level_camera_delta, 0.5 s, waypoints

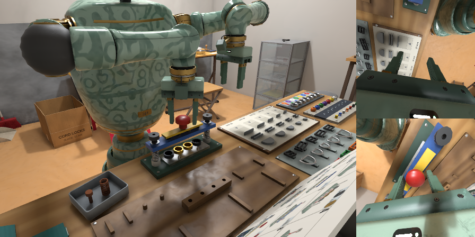R 8 275 578, -1 100 0, 99 1 -13, 54. L 178 217 742, 0 100 0, -60 1 80, 60. Base. Camera 1199, -1 43 90, 100 2 0

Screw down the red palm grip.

R500500500501372500500 L500500500500500500500 B500500500
